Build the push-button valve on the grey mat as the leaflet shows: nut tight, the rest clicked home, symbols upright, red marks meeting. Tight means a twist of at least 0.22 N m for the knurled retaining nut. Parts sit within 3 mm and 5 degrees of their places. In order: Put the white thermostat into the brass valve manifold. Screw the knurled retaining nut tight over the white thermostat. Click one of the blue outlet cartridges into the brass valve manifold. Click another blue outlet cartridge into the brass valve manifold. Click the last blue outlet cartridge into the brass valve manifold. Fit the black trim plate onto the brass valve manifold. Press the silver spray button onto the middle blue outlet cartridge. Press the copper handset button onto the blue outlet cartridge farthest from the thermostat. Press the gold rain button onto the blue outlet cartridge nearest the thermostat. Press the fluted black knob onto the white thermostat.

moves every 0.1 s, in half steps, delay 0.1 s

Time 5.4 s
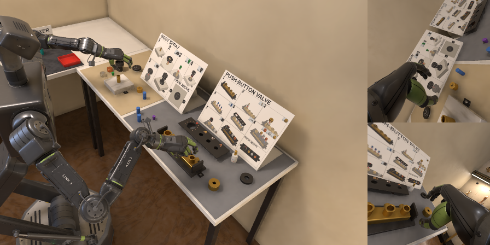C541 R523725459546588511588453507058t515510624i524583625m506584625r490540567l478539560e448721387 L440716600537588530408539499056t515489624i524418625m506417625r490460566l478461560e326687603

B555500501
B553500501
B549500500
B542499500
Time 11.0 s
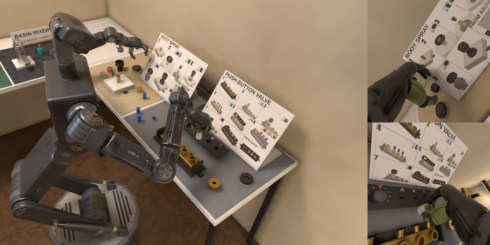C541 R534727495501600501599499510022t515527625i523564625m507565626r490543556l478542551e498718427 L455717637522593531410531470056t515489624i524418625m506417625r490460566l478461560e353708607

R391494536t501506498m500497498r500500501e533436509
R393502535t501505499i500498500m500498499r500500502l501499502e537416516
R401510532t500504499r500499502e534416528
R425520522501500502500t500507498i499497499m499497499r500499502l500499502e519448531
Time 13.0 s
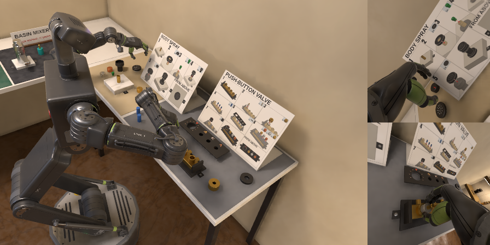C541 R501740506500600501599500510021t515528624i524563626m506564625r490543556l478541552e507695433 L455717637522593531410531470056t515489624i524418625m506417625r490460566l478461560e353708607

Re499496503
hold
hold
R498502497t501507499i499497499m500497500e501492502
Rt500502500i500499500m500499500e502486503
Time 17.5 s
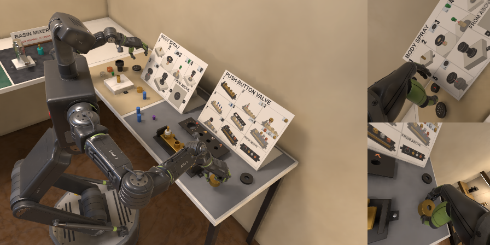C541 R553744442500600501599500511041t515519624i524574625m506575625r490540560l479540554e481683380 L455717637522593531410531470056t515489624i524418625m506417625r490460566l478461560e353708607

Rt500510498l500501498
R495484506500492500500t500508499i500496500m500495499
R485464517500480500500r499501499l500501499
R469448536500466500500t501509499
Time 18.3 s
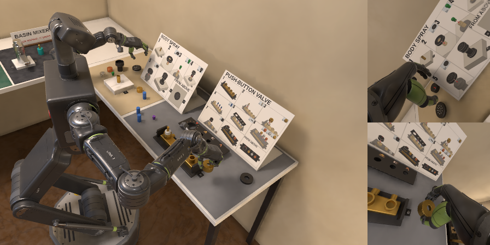C541 R543732454500600500589499545041t515518624i524574625m506575626r490542557l478542551e479680378 L455717637522593531410531470056t515489624i524418625m506417625r490460566l478461560e353708607

R430468589501442502500t500509499e524486520 Le500500500
R429474588501442502500i500496499m500495498
R429476588500442500500t500510498i500495499m500494498l501500499
R429482590500442500500r500501499
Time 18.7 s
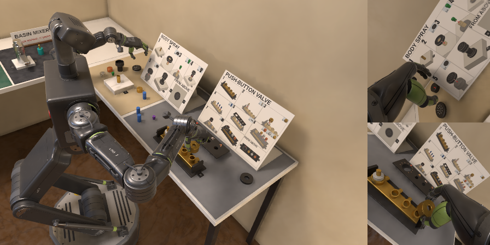C541 R525725476501600500556499583041t515518624i524574625m506575625r490543557l478542552e487678385 L455717637522593531410531470056t515489624i524418625m506417625r490460566l478461560e353708607

R429486590501442502500t500511499
R429492590501444502500t501512498e548494559
R429498588501444502500t501513498i499495499m500493498e549492571
R441508572500450500500t501512498m500494498
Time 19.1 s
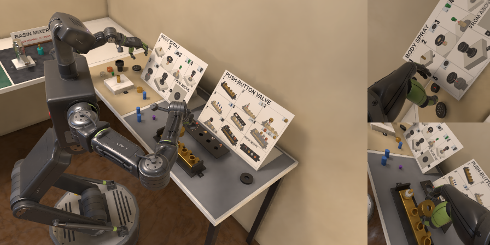C541 R511723493501600500521500598041t515518624i524574625m506575625r490543556l479542551e494677394 L455717637522593531410531470056t515489624i524418625m506417625r490460566l478461560e353708607

R458520551500462500500t501511498
R476518529501476502500
R490508510i499496500
hold
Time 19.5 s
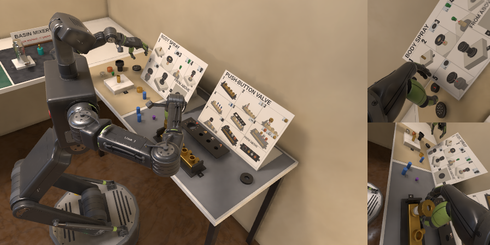C541 R501726506500600500491500600041t515518624i524573625m506575625r490543556l479542551e501678406 L455717637522593531410531470056t515489624i524418625m506417625r490460566l478461560e353708607

R499498496502500499500
hold
hold
Rt500510499m500494499
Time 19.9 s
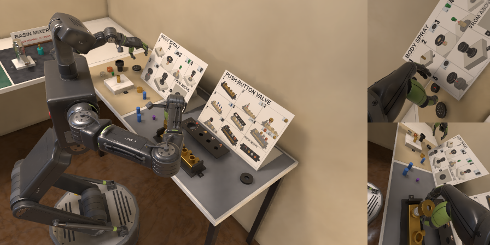C541 R501727506501600501490499599041t515518624i523574626m506575625r490543556l479542551e501679406 L455717637522593531410531470056t515489624i524418625m506417625r490460566l478461560e353708607

hold
R499498496
Rt500509498
Rt500508499m500495499
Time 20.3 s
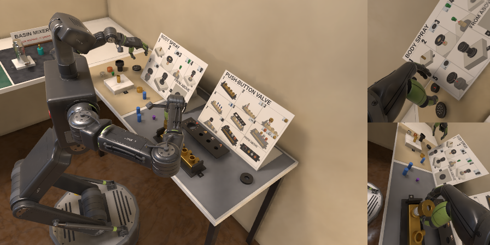C541 R501727506501600501490499599041t515518624i523574626m506575625r490543556l479542551e501679406 L455717637522593531410531470056t515489624i524418625m506417625r490460566l478461560e353708607

Rt500507499i500497500
Ri500497499r500499500l500500501
Rr500499501
R497498499
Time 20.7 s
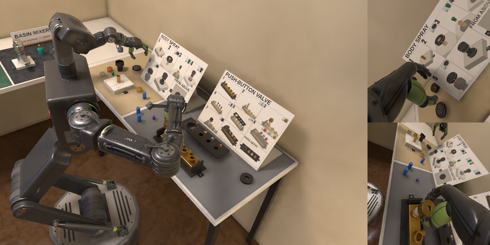C541 R501727505500600501490499599041t515518624i524573625m506575625r490543556l478542551e501679406 L455717637522593531410531470056t515489624i524418625m506417625r490460566l478461560e353708607

R496502501t500509499
R494510499t501510499i499496500
R498518497t501511498m500494498r500501499
R501524497l500500499
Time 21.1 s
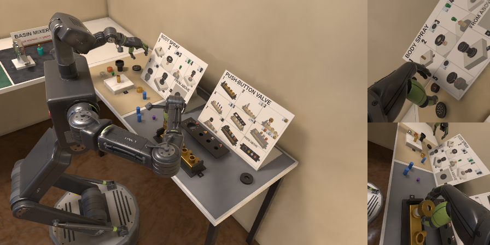C541 R500729506500600501490499599041t515518624i524574625m506575626r490542557l478542552e501679406 L455717637522593531410531470056t515489624i524418625m506417625r490460566l478461560e353708607

R499530498t500509499
R499530498t500508499i500497499m500495498
R499528498
R499524498t500508499m500496499l501500501
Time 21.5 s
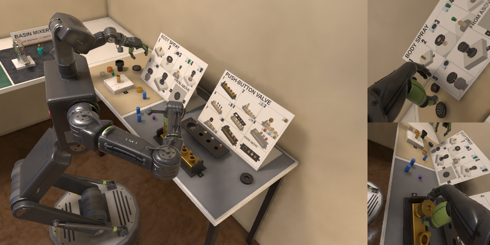C541 R500736506500600501490499599041t515518624i524573625m506574625r490543556l478542551e501683406 L455717637522593531410531470056t515489624i524418625m506417625r490460566l478461560e353708607

R498520497500504500500t500510499i499497500m500495499
R501510497500520500500t501512498i499496499m500494498
R501504497500538500500t501513498m500495499
R499504498500558500500t501512498l500500499
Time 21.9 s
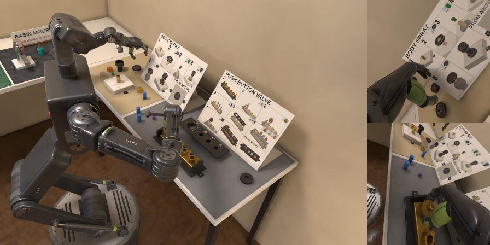C541 R500739506500600500505500600041t515518624i523573625m507574625r490543556l478542552e501684406 L455717637522593531410531470056t515489624i524418625m506417625r490460566l478461560e353708607

R499504498500572500500t501513498m500494499
R499504498500580500500t501514498i500495500
R501502497502590499500t502514498
R499502498502598499500
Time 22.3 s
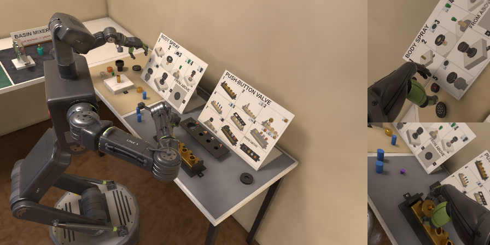C541 R500739506500600500552500585041t514518624i524573625m507575625r490543556l478542551e502686408 L455717637522593531410531470056t515489624i524418625m506417625r490460566l478461560e353708607

R499502498502604499500t502512498i499495499
R499502498500606500500t502511498e524528609
R499500498501602502500t503509499i499496500m500494499e520500613
R496500498500588500500i499496499e516470598
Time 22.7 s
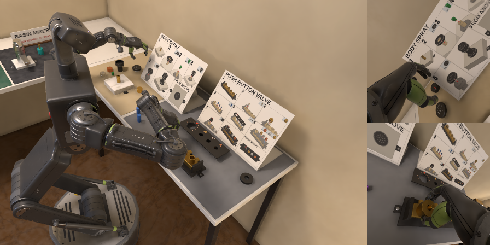C541 R501739506500600501599500515041t514519624i524574625m507575625r490543556l478542551e508692431 L455717637522593531410531470056t515489624i524418625m506417625r490460566l478461560e353708607

R496500498499550498500
R496500498499516498500t502508499
hold
hold
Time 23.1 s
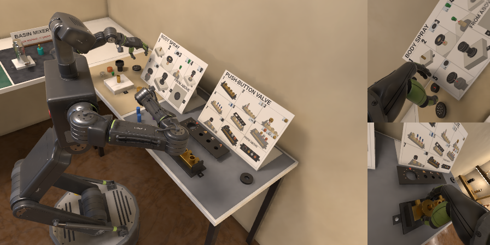C541 R501739506501600501600499493041t515519624i523574625m507575625r490543556l478542551e508689438 L455717637522593531410531470056t515489624i524418625m506417625r490460566l478461560e353708607

R515500497498500501500t501506500i500497500m500495499e502478496
R529498500t500502500i500499500m500498500e502460496
R533498509500502500500t500501499i500503500m500503500e502460506
R537500518t501503499i500506500m500507500e503464515
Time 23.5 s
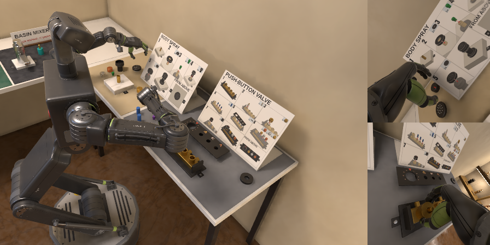C541 R504739507500600501600500493050t514508625i523573625m507573625r490543556l478542551e509683438 L454717637522593531410531470056t515489624i524418625m506417625r490460566l478461560e353707606

R543500514t501504499i500507500m500508500e501476509
R547498504t500506500i500508500m500508500r500500503l500499501
R545496484t497508500r500498506l500498505
R535498466t494509500r500499504l500498504
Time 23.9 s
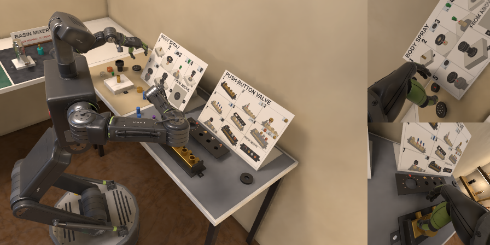C541 R512739510500600501600500492060t522507624i523582625m507583625r490543559l478541552e509680438 L455717637522593531410531470056t515489624i524418625m506417625r490460566l478461560e353708607

R517498454t491507500r500498505l501499506
R499500450t489504500m499500500r500498504
R478502457t487497500l501500504
R461502471t490492500r500500502
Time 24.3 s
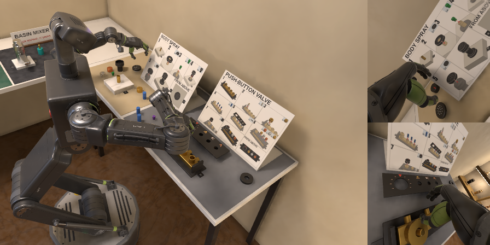C541 R514739501500600501600500491047t515522624i523583625m506584625r490540565l479539558e508680429 L456717637522593531410531470056t515489624i524418625m506417625r490460566l478461560e353708607

R453502491t494488500
R455500509t500486501r500500501e505500525
R467498525t503488500e505498543
R480498538t506492501e506500547
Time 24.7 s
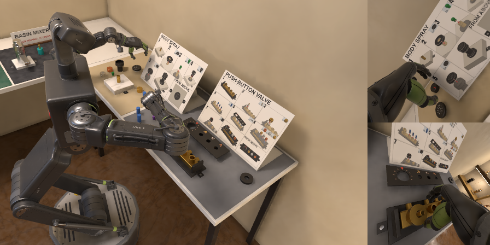C541 R506740501500600501600500493058t505511623i523583625m506584625r490540566l479539559e508680430 L455717637522593531410531470056t515489624i524418625m506417625r490460566l478461560e353708606

R500498542t508497501
R518496536t510501501
R532496522t510506501
R542498505t508510501
